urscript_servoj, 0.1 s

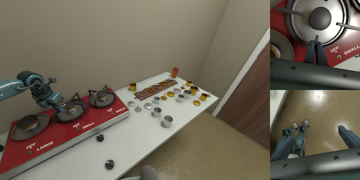R joints 132 77 -101 106 -72 115 -148, 358 -400 384, 0 0 -100, 0 -100 0, 110. L joints 60 76 -64 95 -100 78 14, 462 448 141, 17 -2 -99, -8 -100 0, 5. Torso joints 475. Base. Camera 116 9 567, 79 8 -60, 11 -99 0
servoj([2.2993, 1.3400, -1.7685, 1.8414, -1.2571, 2.0143, -2.5832]) # right
rq_move(0) # right
servoj([1.0523, 1.3207, -1.1196, 1.6615, -1.7366, 1.3639, 0.2383]) # left
rq_move(243) # left
set_torso([0.475])
set_base([0.000, 0.000, 0.0000])

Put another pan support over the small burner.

servoj([2.2995, 1.3410, -1.7685, 1.8420, -1.2573, 2.0144, -2.5836]) # right
servoj([1.0362, 1.3222, -1.1248, 1.6627, -1.7441, 1.3374, 0.2403]) # left
rq_move(254) # left
